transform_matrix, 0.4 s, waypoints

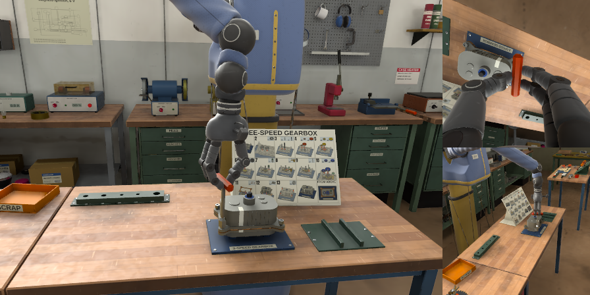R 857 -209 205, 3 -4 -100, 36 -93 5, 12, tips 0 -17 176, 15 17 178, -15 17 178. Base. Camera 1659 -273 552, -95 6 -31, 6 100 2
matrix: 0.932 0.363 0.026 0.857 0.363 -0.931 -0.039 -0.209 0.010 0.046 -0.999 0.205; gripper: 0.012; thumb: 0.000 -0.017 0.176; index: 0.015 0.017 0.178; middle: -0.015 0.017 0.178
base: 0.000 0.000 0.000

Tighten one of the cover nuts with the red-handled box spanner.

matrix: 0.933 0.358 0.026 0.857 0.358 -0.933 -0.038 -0.208 0.011 0.045 -0.999 0.201; gripper: 0.000; thumb: 0.000 0.008 0.164; index: 0.015 -0.003 0.169; middle: -0.015 -0.004 0.169
base: 0.000 0.000 0.001
